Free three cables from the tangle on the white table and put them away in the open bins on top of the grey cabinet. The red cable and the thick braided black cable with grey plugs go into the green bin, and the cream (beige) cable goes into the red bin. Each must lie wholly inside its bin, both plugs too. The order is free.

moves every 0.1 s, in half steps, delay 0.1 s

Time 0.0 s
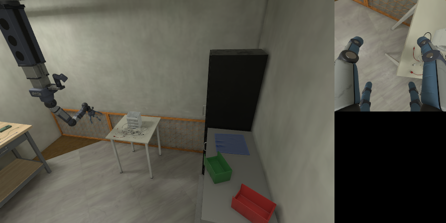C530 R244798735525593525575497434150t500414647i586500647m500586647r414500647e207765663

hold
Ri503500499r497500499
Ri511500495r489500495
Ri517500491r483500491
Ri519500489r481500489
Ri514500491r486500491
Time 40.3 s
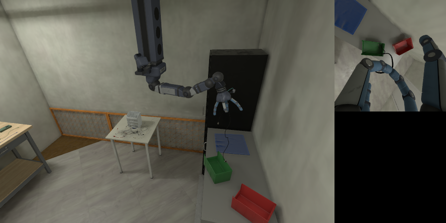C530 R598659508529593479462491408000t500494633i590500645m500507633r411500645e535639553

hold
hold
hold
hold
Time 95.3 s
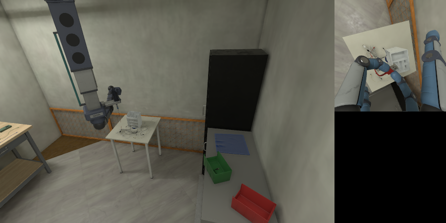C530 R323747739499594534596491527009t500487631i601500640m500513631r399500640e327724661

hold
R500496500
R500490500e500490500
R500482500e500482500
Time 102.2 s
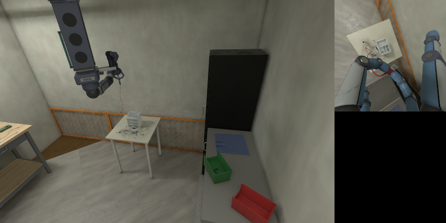C530 R352668745504594534599491513009t500487631i601500640m500513631r399500640e342646666

B523508441
B525508436
B526509431
B527509427
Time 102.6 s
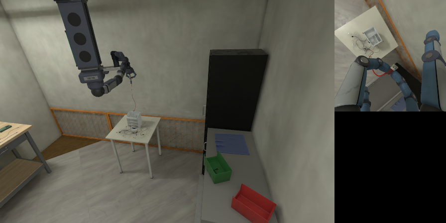C530 R391668745510594533599491495009t500487631i601500640m500513631r399500640e365646670

B529510424
B530510422
B531510420
B532510418
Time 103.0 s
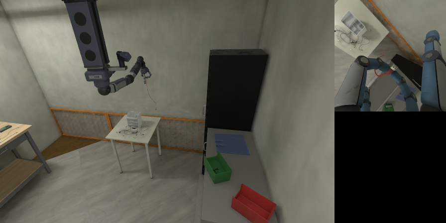C530 R438668736517594530595491472009t500487631i601500640m500513631r399500640e396646669

B532510417
B532510417
B531510418
B531510419
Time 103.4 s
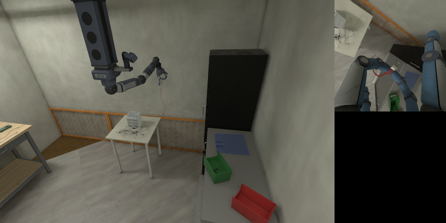C530 R486668714524594524585491448009t500487631i601500640m500513631r399500640e428646660

B530510421
B529510424
B528510427
B527509431
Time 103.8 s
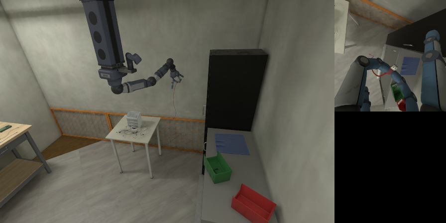C530 R524668683529594518571491430009t500487631i601500640m500513631r399500640e455646644

B525508435
B523508440
B521507445
B518507451
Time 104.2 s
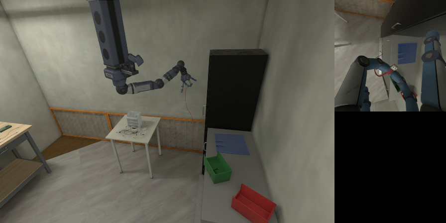C530 R549668651532594512556491417009t500487631i601500640m500513631r399500640e475646626

B516506458
B514505464
B511504471
B508503478
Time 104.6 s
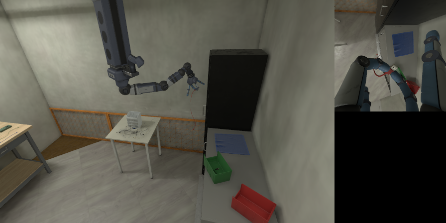C530 R562668629534594508545491411009t500487631i601500640m500513631r399500640e485646612

B505502485
B503501493
B501503495
B500508489
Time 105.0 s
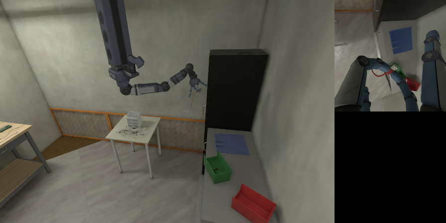C530 R565668621534594506541491409009t500487631i601500640m500513631r399500640e489646606

B501515477
B503523465
B504531455
B504537446
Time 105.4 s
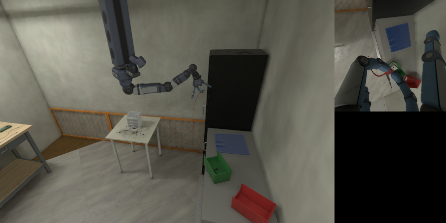C530 R574668612534594503534491406009t500487631i601500640m500513631r399500640e495646604

B505542438
B506546432
B507549427
B507551424
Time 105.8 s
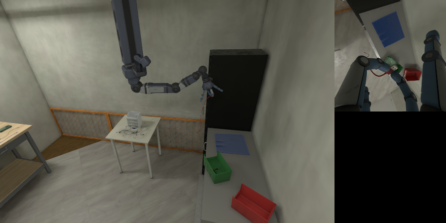C530 R592668588534594497515491402009t500487631i601500640m500513631r399500640e512646596

B507551423
B507551424
B507550426
B507547430
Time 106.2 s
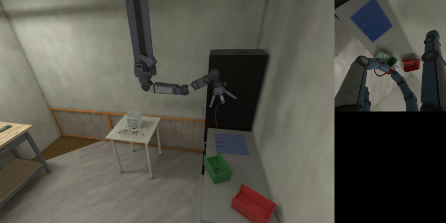C530 R607668555533594489492491401009t500487631i601500640m500513631r399500640e531646581

B506543435
B505538443
B503532452
B502525462
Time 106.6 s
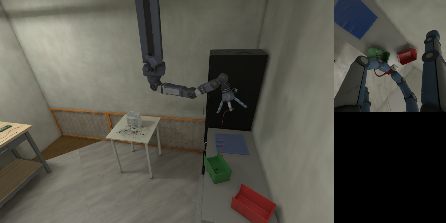C530 R613668526530594483473491404009t500487631i601500640m500513631r399500640e544646565

B502518472
B501511484
hold
hold
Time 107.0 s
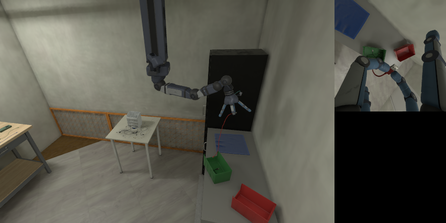C530 R614668514529594481466491406009t500487631i601500640m500513631r399500640e549646557

hold
hold
hold
hold
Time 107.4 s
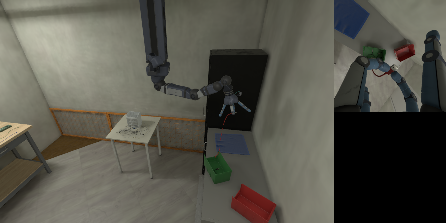C530 R614668515529594481466491406009t500487631i601500640m500513631r399500640e549646557

hold
hold
hold
hold
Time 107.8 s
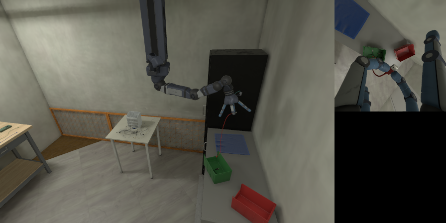C530 R614668515529594481466491406009t500487631i601500640m500513631r399500640e549646557

hold
hold
hold
hold
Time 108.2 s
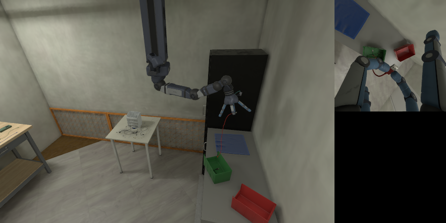C530 R614668515529594481466491406009t500487631i601500640m500513631r399500640e549646557

hold
hold
hold
hold
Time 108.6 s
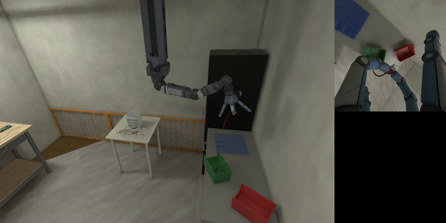C530 R614668515529594481466491406009t500487631i601500640m500513631r399500640e549646557

hold
hold
hold
hold
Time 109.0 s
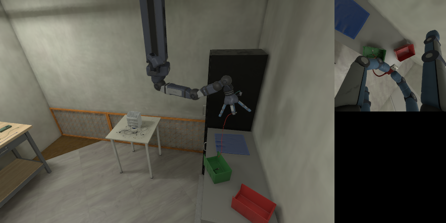C530 R614668515529594481466491406009t500487631i601500640m500513631r399500640e549646557

hold
hold
hold
hold
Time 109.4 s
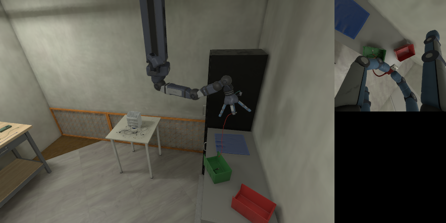C530 R614668515529594481466491406009t500487631i601500640m500513631r399500640e549646557

hold
hold
hold
hold
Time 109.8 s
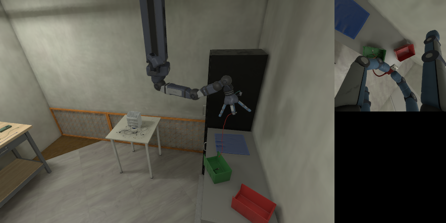C530 R614668515529594481466491406009t500487631i601500640m500513631r399500640e549646557

hold
hold
hold
hold
hold
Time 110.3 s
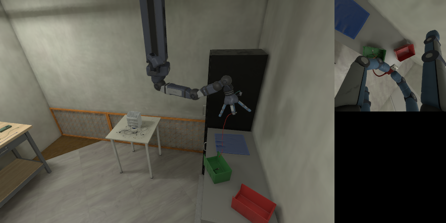C530 R614668515529594481466491406009t500487631i601500640m500513631r399500640e549646557

hold
R500504500
R500512500e500512500
R500520500e500520500
R500526500e500526500
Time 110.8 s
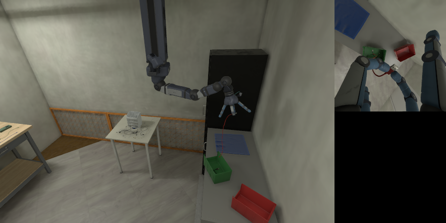C530 R614670515529594481466491406009t500487631i601500640m500513631r399500640e549647557

R500532500e501534501
R500542500e500542500
R500546500e500546500
R500552500e500552500
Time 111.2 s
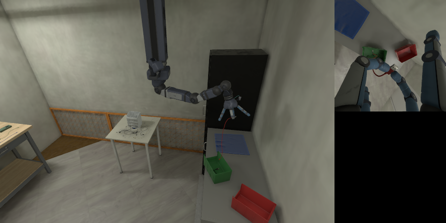C530 R614679515529594481466491406009t500487631i601500640m500513631r399500640e549655557

R500554500e500552500
R500550500e500548500
R500540500e500540500
R500536500e500536500
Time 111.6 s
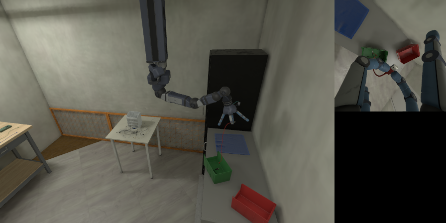C530 R614690515529594481466491406009t500487631i601500640m500513631r399500640e549666557

R500538500m499489493r501500500e500538500
R500538500e500538500
R500540500e500540500
R500540500r504500502e500540500
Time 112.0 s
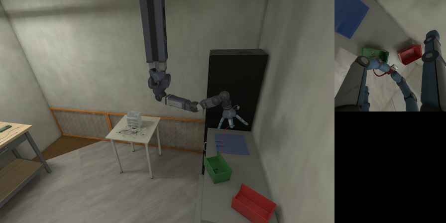C530 R614698515529594481466491406009t500487632i601500640m500513632r400500640e549674557

R500540500r506500503e500540500
R500540500e500542500
R500544500r505500503e500544500
R500542500r505500502e500542500
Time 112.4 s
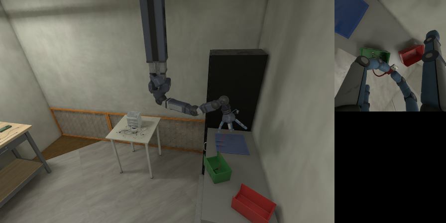C530 R614707515529594481466491406009t500487632i601500640m500513632r405500643e549683557

R500538500e500540500
R500540500e500540500
R500540500e500540500
R500542500e500542500
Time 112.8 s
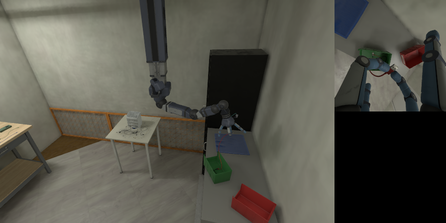C530 R614716515529594481466491406009t500487632i601500640m500513632r410500645e549692557

R500542500e500542500
R500542500e500542500
R500544500e500544500
R500542500e500542500
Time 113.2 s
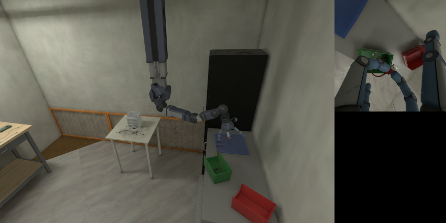C530 R614726515529594481466491406009t500487632i601500640m500513632r410500645e549702557

R500540500e500542500
R500542500e500544500
R500544500e500544500
R500546500e500544500
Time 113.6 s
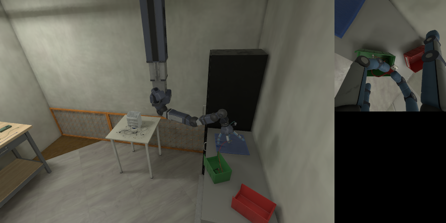C530 R614735515529594481466491406009t500487632i601500640m500513632r410500645e549711557

R500538500e500538500
R500534500e500534500
R500530500e500532500
R500526500e501526499
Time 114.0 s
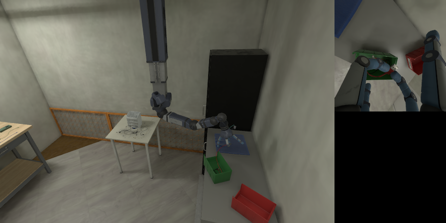C530 R614743515529594481466491406009t500487632i601500640m500513632r410500645e549720557

R500516500
R500506500
hold
hold
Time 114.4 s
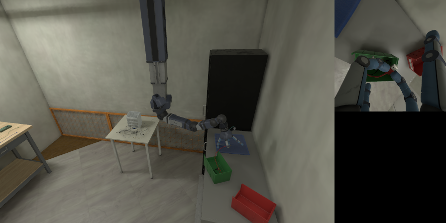C530 R614746515529594481466491406009t500487632i601500640m500513632r410500645e549724557

hold
hold
hold
hold
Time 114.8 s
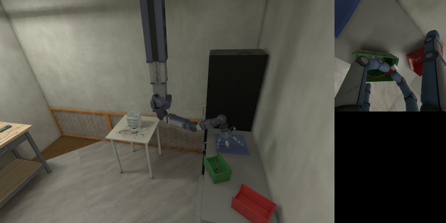C530 R614746515529594481466491406009t500487632i601500640m500513632r410500645e549724557

hold
hold
hold
hold
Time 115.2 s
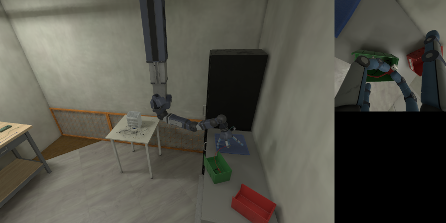C530 R614746515529594481466491406009t500487632i601500640m500513632r410500645e549724557

hold
hold
hold
hold
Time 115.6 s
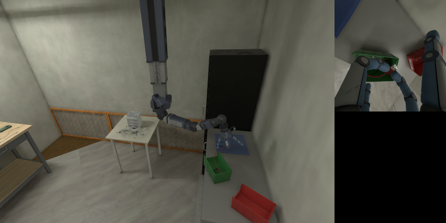C530 R614746515529594481466491406009t500487632i601500640m500513632r410500645e549724557

hold
hold
hold
hold
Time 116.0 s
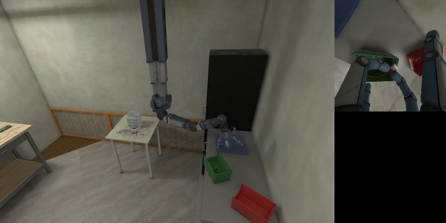C530 R614746515529594481466491406009t500487632i601500640m500513632r410500645e549724557

hold
R494504500494488500500
R490508499486474498500
R483516498473460494500
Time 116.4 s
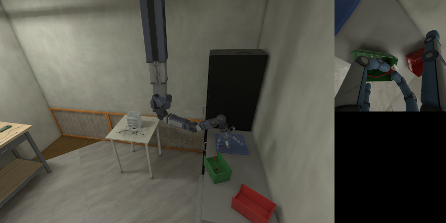C530 R613747515530593480472488405009t500487632i601500640m500513632r410500645e549725557

R479520497461448489500
R474524496456440495500
R474524493453438504500
R475524491454438513500
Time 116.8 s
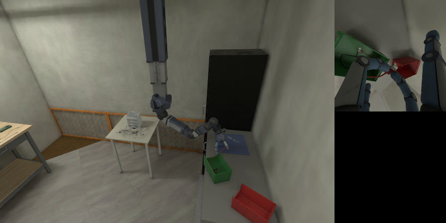C530 R609751514545584469510461409009t500487632i601500640m500513632r410500645e544745558

R475526491457436521500
R475526491458434526500
R475524491458436529500
R473528492458436529500
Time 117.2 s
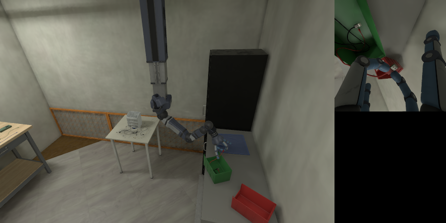C530 R604756512548580464556440442009t500487632i601500640m500513632r410500645e539757559

R473532494461438529500
R472548502472454526500
R473562506486472522500
R475570507497486516500
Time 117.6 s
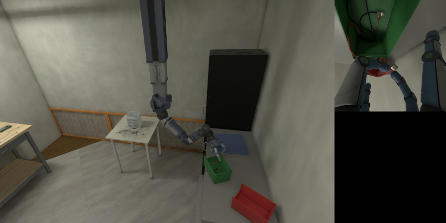C530 R598765511547581464582445484009t500487632i601500640m500513632r410500645e534764560

R479570508505494512500
R485564508509500511500
R493558505511502512500
R499556501512500516500
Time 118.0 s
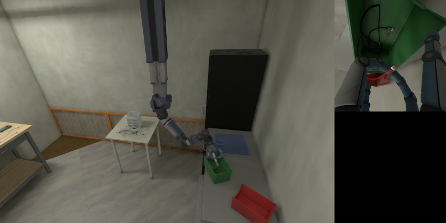C530 R593780513540586468588454486009t500487632i601500640m500513632r410500645e529771562

R501556499515500519500
R503554497518500522500
R503552497518500524500
R503542497518500524500
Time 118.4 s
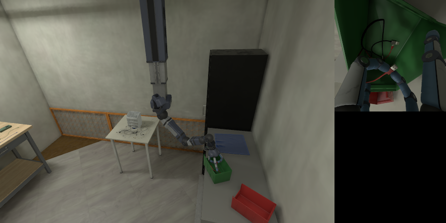C530 R593793513526594479594470482009t500487632i601500640m500513632r410500645e531769561

R501530499517500523500
R500516500511500515500
hold
hold
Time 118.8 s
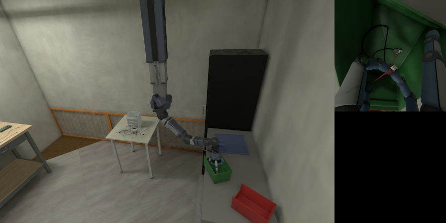C530 R593798513513599489597485480009t500487632i601500640m500513632r410500645e535761558

hold
hold
hold
hold
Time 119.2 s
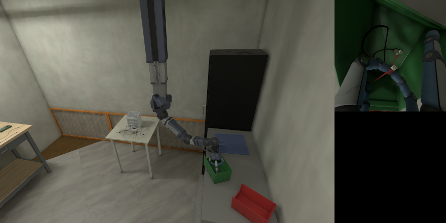C530 R593798513513599489597485480009t500487632i601500640m500513632r410500645e535760558

hold
hold
hold
hold
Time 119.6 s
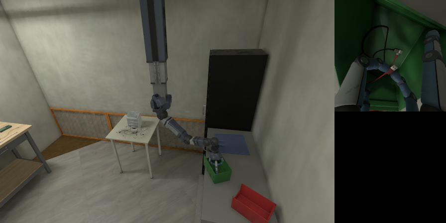C530 R593798513513599489597485480009t500487632i601500640m500513632r410500645e535761558

hold
Rt500504498m500494497
Rt500501500m500499500
Rt500499500m500501500
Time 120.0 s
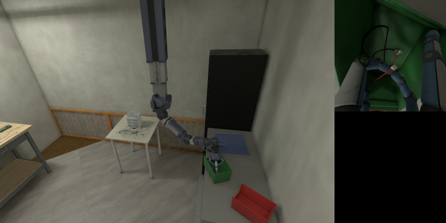C530 R593798513513599489597485480010t500487632i601500640m500513632r410500645e535761558

hold
Rt500499499m500501499
Rt500498499m500501499
Rt500494499i501500499m500505499r498500499
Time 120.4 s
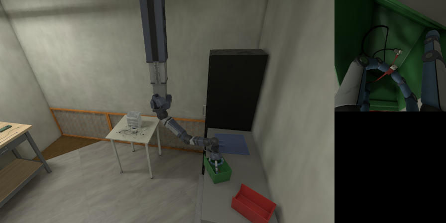C530 R593798513513599489597485480013t500486632i601500640m500515632r410500645e535761558

Rt500492501i507500495m500507500r488500494
Rt500494501i506500496r483500491
Ri512500491m500504501r484500490
Ri508500494r488500491
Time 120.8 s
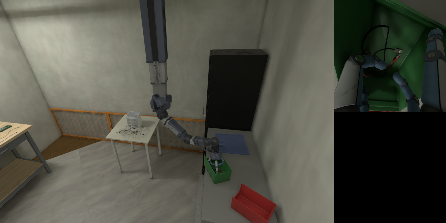C530 R593798513513599489597485480026t500478632i606500637m500521632r397500638e535761558

Rr495500496
Ri504500496
hold
Ri504500496r496500497
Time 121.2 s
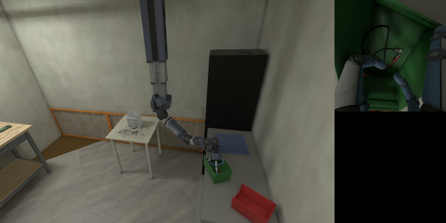C530 R593798513513599489597485480028t500478632i611500632m500522632r391500634e535761558

Ri503500498r496500496
Rr496500496
R500492500498500496500t500501500i503500497m500499500r497500497
R499478499492500491500t500503499i501500499m500496498r501500501
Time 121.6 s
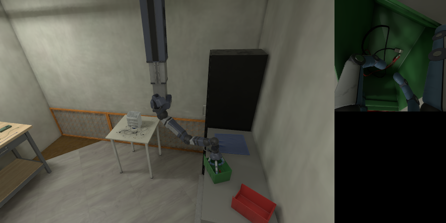C530 R593798513513598489597485480028t500478632i613500631m500522632r387500630e535761558

R499462499485500481500t500501500i502500498m500499500r499500499
R501446499477500472500
R501434499476502467500i501500499
R503424500478506467500t500502500i498500502m500497499r501500501
